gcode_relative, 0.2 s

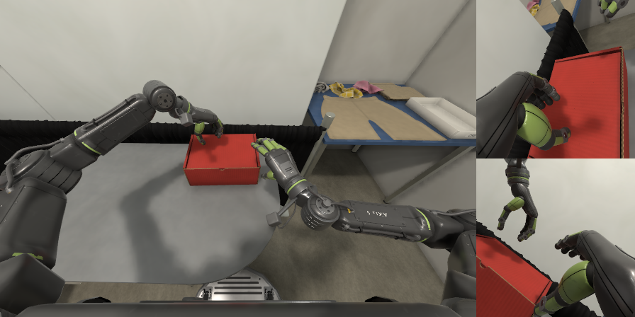R 438 -71 977, 70 36 -61, 55 27 79, 96, tips 15 -9 124, 22 102 125, 4 102 126, -13 103 122, -28 99 105. L 551 100 975, 3 -4 -100, -60 80 -5, 47, tips 15 -16 124, 21 -78 125, 4 -78 125, -12 -79 122, -27 -80 109. Base. Head 0 48. Camera 102 -1 1361, 67 0 -74, 0 -100 0

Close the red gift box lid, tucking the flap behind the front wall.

T1 G91 G1 X-1.9 Y-19.3 Z8.3 A-0.8 B1.8 C1.1 S96.0
T1 M100 (thumb) -0.1 -1.3 0.0
T1 M100 (index) 0.0 1.5 0.0
T1 M100 (middle) -0.3 1.0 0.0
T1 M100 (ring) 0.0 1.0 0.1
T1 M100 (little) -0.2 1.1 -0.5
T2 G91 G1 X-10.8 Y24.2 Z13.8 A-2.1 B-1.9 C0.9 S62.3
T2 M100 (thumb) 0.0 6.6 0.0
T2 M100 (index) 0.0 -5.9 0.0
T2 M100 (middle) 0.0 -5.9 0.1
T2 M100 (ring) 0.0 -5.8 0.0
T2 M100 (little) 0.3 -5.3 0.6
